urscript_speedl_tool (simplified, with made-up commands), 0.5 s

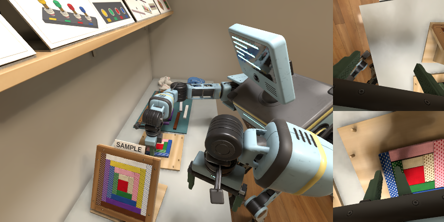R -87 627 595, -6 100 1, 19 0 98, 26. L 110 440 256, 0 100 1, -86 0 51, 110. Base. Camera 666, -2 55 84, 100 3 0

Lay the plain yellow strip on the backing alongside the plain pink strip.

right: speedl(in_tool([0.019, 0.104, -0.092, 0.00, -0.01, 0.00]), a=5)
right: rq_move(172)
left: speedl(in_tool([0.000, 0.000, 0.000, 0.00, 0.00, 0.00]), a=5)
left: rq_move(0)
set_base([0.000, 0.000, 0.000])
